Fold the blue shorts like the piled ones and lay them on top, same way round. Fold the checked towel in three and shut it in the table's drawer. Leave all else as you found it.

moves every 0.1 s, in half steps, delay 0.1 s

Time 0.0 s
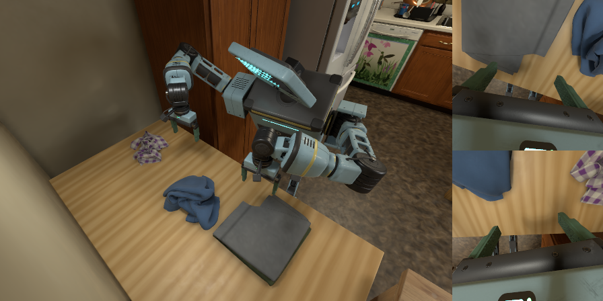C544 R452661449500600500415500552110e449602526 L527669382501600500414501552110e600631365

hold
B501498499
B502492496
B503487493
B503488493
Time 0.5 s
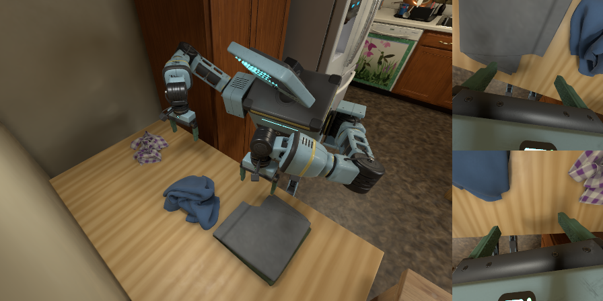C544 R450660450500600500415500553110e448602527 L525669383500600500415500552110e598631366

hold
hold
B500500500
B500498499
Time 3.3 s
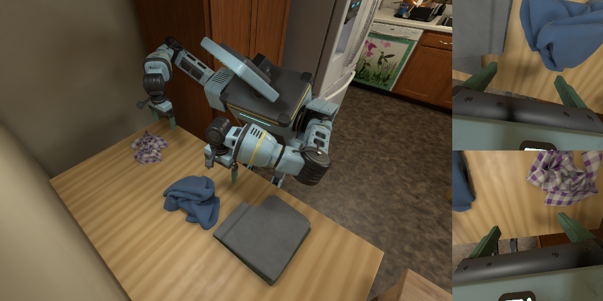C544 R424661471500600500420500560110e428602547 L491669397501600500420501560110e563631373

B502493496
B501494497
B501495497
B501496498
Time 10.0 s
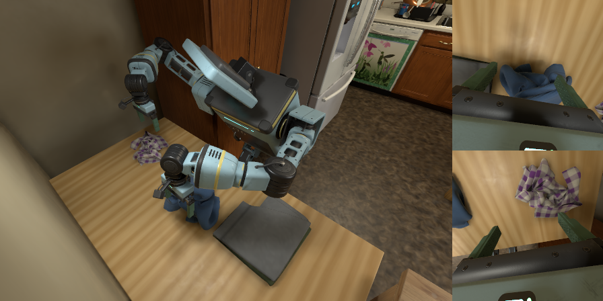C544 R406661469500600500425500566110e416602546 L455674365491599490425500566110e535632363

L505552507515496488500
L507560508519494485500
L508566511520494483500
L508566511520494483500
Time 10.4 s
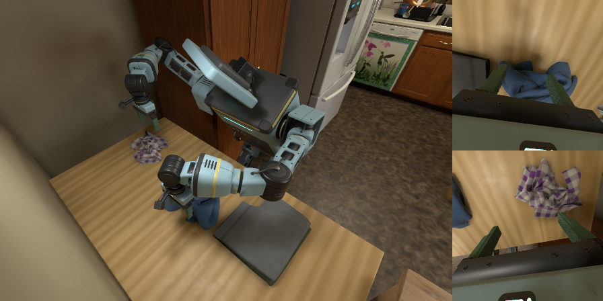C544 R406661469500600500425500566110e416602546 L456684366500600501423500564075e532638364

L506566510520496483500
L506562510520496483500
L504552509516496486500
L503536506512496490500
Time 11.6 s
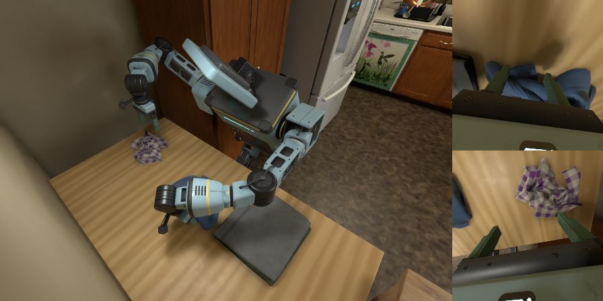C544 R406661469500600500425500566110e416602546 L458705370516596522420500560064e525651367

L503522511500506500500
L503522511500506500500
L504520509500506500500
L503512506
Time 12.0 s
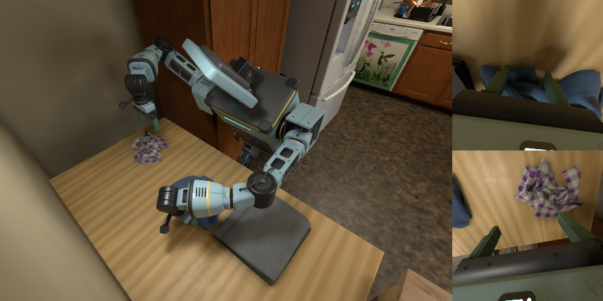C544 R406661469500600500425500566110e416602546 L459710372517596521423500564064e526653367

hold
L500502500
hold
hold
hold
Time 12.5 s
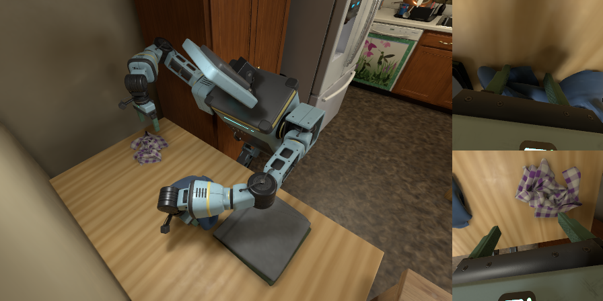C544 R406661469500600500425500566110e416602546 L459711373518596521423500564064e526654367

L500500500500500500490
L500500500500500500490
L500500500500500500490
L500500500500500500490
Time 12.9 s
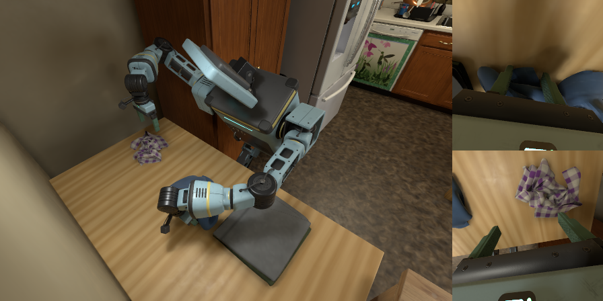C544 R406661469500600500425500566110e416602546 L459711373518596521423500564054e526654367

L500500500500500500490
L500500500500500500490
L500500500500500500490
L500500500500500500490
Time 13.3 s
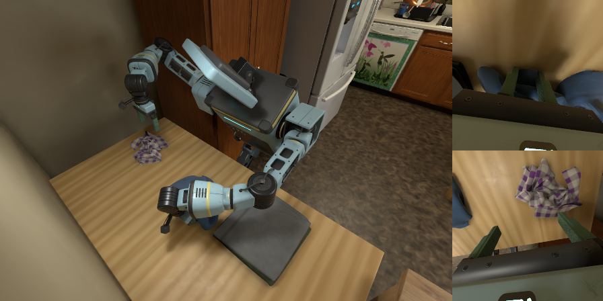C544 R406661469500600500425500566110e416602546 L459711373518596521423500564033e526654367

L500500500500500500490
L500500500500500500490
L500500500500500500490
L500500500500500500493
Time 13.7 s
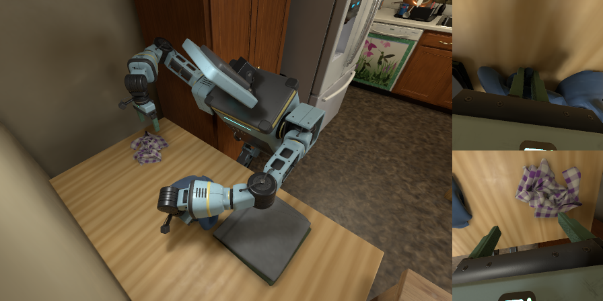C544 R406661469500600500425500566110e416602546 L459711373518596521424500564014e526654367

L500500500500500500493
hold
hold
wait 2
L501508498500500500490
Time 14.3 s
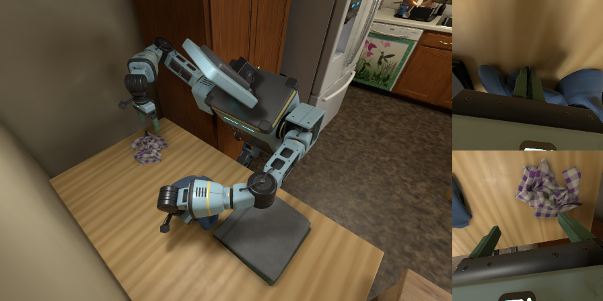C544 R406661469500600500425500566110e416602546 L459710373518596521424500564006e526654367

hold
hold
hold
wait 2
L484498496496498503500
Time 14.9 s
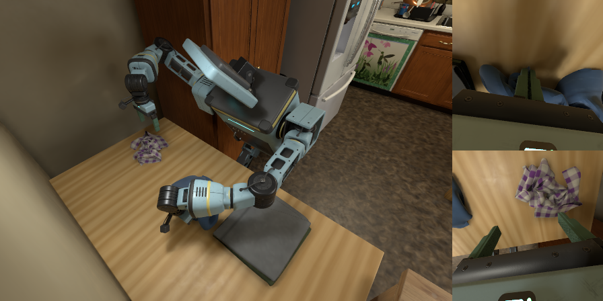C544 R406661469500600500425500566110e416602546 L459709372518596521424500564003e526653367

L468484492492496507500
L455466490488492510500
L452446493486488513500
L461438502487484516500
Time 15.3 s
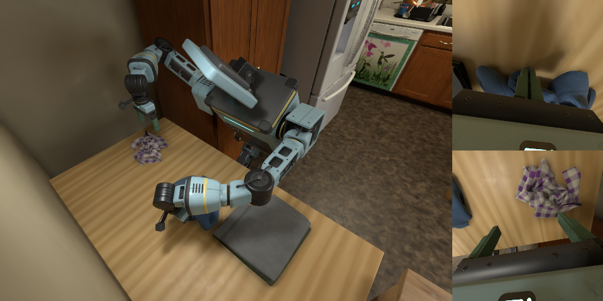C544 R406661469500600500425500566110e416602546 L453706371513598516421500562003e522651369

L470436509488480519500
L476434515491476518500
L479432518492474519500
L480430517492474519500
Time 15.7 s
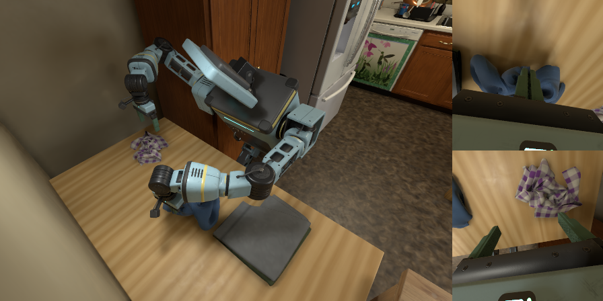C544 R406661469500600500425500566110e416602546 L446692372499600508413495550003e523643369

L483428516491474518500
L485428515491474518500e512454499
L489428512492474519500
L493428510495476518500
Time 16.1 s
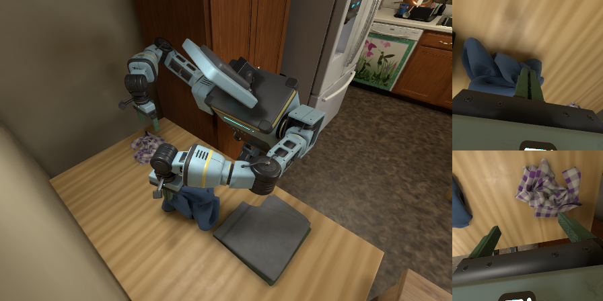C544 R406661469500600500425500566110e416602546 L442676376484599499407486533003e526634368

L494430506497476519500
L496430503499476522500
L498430504503478524500
L500432504505480525500
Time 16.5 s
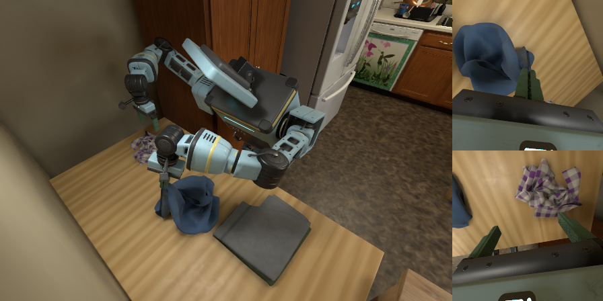C544 R406661469500600500425500566110e416602546 L440660377470595492405472515003e530626368

L500432504505480525500
L501432503506478523500
L501430503506478523500
L500430504505480525500
